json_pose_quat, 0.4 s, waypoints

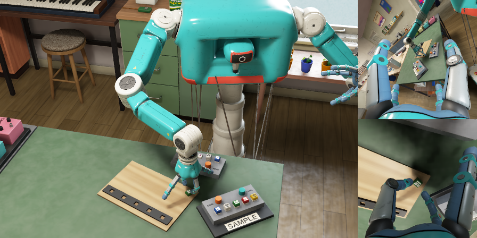R 538 -196 43, 0 0 -100, 82 57 0, 29, tips 0 -21 123, 96 0 109, 0 21 123, -96 0 108. L 369 284 322, 15 -97 -21, -99 -16 3, 126, tips 0 73 123, 73 0 123, 0 -73 123, -73 0 123. Base. Camera 1543 -213 1125, -79 -1 -62, 1 100 -2
{"right": {"position": [0.538, -0.196, 0.043], "rotation": [0.001, -0.465, -0.885, 0.000], "gripper": 0.029, "thumb": [0.000, -0.021, 0.123], "index": [0.096, 0.000, 0.109], "middle": [0.000, 0.021, 0.123], "ring": [-0.096, 0.000, 0.108]}, "left": {"position": [0.369, 0.284, 0.322], "rotation": [0.416, 0.599, -0.494, 0.473], "gripper": 0.126, "thumb": [0.000, 0.073, 0.123], "index": [0.073, 0.000, 0.123], "middle": [0.000, -0.073, 0.123], "ring": [-0.073, 0.000, 0.123]}, "base": [0.000, 0.000, 0.000]}

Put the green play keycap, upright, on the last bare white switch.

{"right": {"position": [0.539, -0.196, 0.022], "rotation": [0.002, -0.468, -0.884, 0.000], "gripper": 0.028, "index": [0.097, 0.000, 0.108], "ring": [-0.096, 0.000, 0.109]}, "left": {"rotation": [0.416, 0.599, -0.495, 0.473]}}
